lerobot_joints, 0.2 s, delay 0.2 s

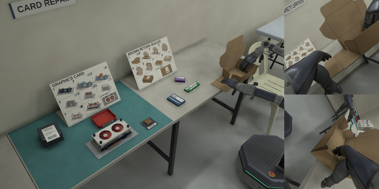R joints 41 39 -56 86 58 -81 -75, 518 -144 823, 31 -9 -95, 1 100 -9, 96, tips 15 -12 123, 21 96 126, 4 106 125, -13 107 122, -28 104 102. L joints 41 -16 -14 114 48 -54 -53, 448 212 825, 45 -19 -87, -86 18 -48, 96, tips 15 13 123, 21 -106 124, 4 -106 126, -13 -107 122, -28 -104 102. Torso joints 549. Base. Camera -289 1687 1988, 60 -50 -63, -64 -77 0
{"right_j1.pos": 41.2, "right_j2.pos": 38.7, "right_j3.pos": -56.1, "right_j4.pos": 86.5, "right_j5.pos": 57.8, "right_j6.pos": -81.2, "right_j7.pos": -75.3, "right_grip.pos": 100, "right_thumb_x.pos": 15.3, "right_thumb_y.pos": -12.2, "right_thumb_z.pos": 122.6, "right_index_x.pos": 20.8, "right_index_y.pos": 96.3, "right_index_z.pos": 126.0, "right_middle_x.pos": 3.8, "right_middle_y.pos": 106.3, "right_middle_z.pos": 125.1, "right_ring_x.pos": -12.8, "right_ring_y.pos": 106.7, "right_ring_z.pos": 121.9, "right_little_x.pos": -28.1, "right_little_y.pos": 104.4, "right_little_z.pos": 102.2, "left_j1.pos": 40.7, "left_j2.pos": -15.6, "left_j3.pos": -14.2, "left_j4.pos": 113.7, "left_j5.pos": 47.8, "left_j6.pos": -53.9, "left_j7.pos": -53.0, "left_grip.pos": 100, "left_thumb_x.pos": 15.0, "left_thumb_y.pos": 12.9, "left_thumb_z.pos": 122.6, "left_index_x.pos": 21.5, "left_index_y.pos": -105.6, "left_index_z.pos": 124.3, "left_middle_x.pos": 4.1, "left_middle_y.pos": -106.2, "left_middle_z.pos": 125.7, "left_ring_x.pos": -12.5, "left_ring_y.pos": -106.9, "left_ring_z.pos": 121.5, "left_little_x.pos": -28.1, "left_little_y.pos": -104.4, "left_little_z.pos": 102.2, "t1.pos": 548.9, "forward.pos": 0.0, "left.pos": 0.0, "turn_left.pos": 0.0}

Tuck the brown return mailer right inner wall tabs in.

{"right_j1.pos": 40.6, "right_j2.pos": 38.7, "right_j3.pos": -57.0, "right_j4.pos": 85.8, "right_j5.pos": 56.2, "right_j6.pos": -81.1, "right_j7.pos": -74.9, "right_grip.pos": 100, "right_thumb_x.pos": 14.6, "right_thumb_y.pos": -11.6, "right_thumb_z.pos": 123.0, "right_index_x.pos": 24.7, "right_index_y.pos": 94.4, "right_index_z.pos": 127.0, "right_middle_x.pos": 3.6, "right_middle_y.pos": 105.8, "right_middle_z.pos": 125.2, "right_ring_x.pos": -12.9, "right_ring_y.pos": 106.3, "right_ring_z.pos": 121.9, "right_little_x.pos": -28.2, "right_little_y.pos": 104.3, "right_little_z.pos": 102.2, "left_j1.pos": 41.5, "left_j2.pos": -17.0, "left_j3.pos": -10.3, "left_j4.pos": 112.5, "left_j5.pos": 56.5, "left_j6.pos": -54.8, "left_j7.pos": -62.9, "left_grip.pos": 100, "left_thumb_x.pos": 15.1, "left_thumb_y.pos": 12.7, "left_thumb_z.pos": 122.7, "left_index_x.pos": 21.8, "left_index_y.pos": -106.0, "left_index_z.pos": 124.7, "left_middle_x.pos": 3.9, "left_middle_y.pos": -106.0, "left_middle_z.pos": 125.0, "left_ring_x.pos": -12.6, "left_ring_y.pos": -106.9, "left_ring_z.pos": 121.5, "left_little_x.pos": -28.2, "left_little_y.pos": -104.4, "left_little_z.pos": 102.2, "t1.pos": 548.2, "forward.pos": -0.1, "left.pos": 0.0, "turn_left.pos": 0.0}
